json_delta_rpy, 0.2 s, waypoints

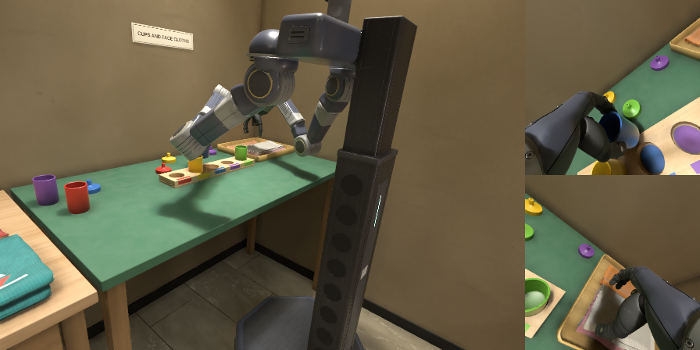R 568 -300 137, 0 0 -100, 100 0 0, 76, tips 15 1 124, 24 92 126, 6 92 125, -10 41 66, -22 39 60. L 575 14 126, 6 0 -100, -100 1 -6, 49, tips 15 -13 124, 24 -76 125, 7 -78 125, -10 -42 56, -22 -42 51. Base. Camera -380 798 417, 59 -74 -33, -77 -64 7

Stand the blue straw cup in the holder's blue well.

{"right": {"position": {"x": 0.0, "y": 0.1, "z": 0.1}, "rotation": {"roll": -0.1, "pitch": 0.0, "yaw": 0.0}, "thumb": {"thumb_x": 0.1, "thumb_y": 0.1, "thumb_z": 0.0}, "index": {"index_x": 0.0, "index_y": 0.2, "index_z": 0.0}, "middle": {"middle_x": 0.0, "middle_y": 0.4, "middle_z": 0.0}, "ring": {"ring_x": 0.0, "ring_y": 0.0, "ring_z": -0.5}, "little": {"little_x": 0.2, "little_y": 0.0, "little_z": 0.0}}, "left": {"position": {"x": -27.4, "y": -8.6, "z": -5.6}, "rotation": {"roll": 0.1, "pitch": 0.2, "yaw": -0.1}, "grip": 0.35, "thumb": {"thumb_x": 0.8, "thumb_y": -15.0, "thumb_z": -2.0}, "index": {"index_x": -0.6, "index_y": 7.2, "index_z": -1.0}, "middle": {"middle_x": -0.2, "middle_y": 8.5, "middle_z": -2.0}, "ring": {"ring_x": -0.2, "ring_y": -0.2, "ring_z": -0.1}, "little": {"little_x": 0.7, "little_y": 0.8, "little_z": 0.4}}, "base": {"forward": 0.0, "left": -0.1, "turn_left": 0.0}}
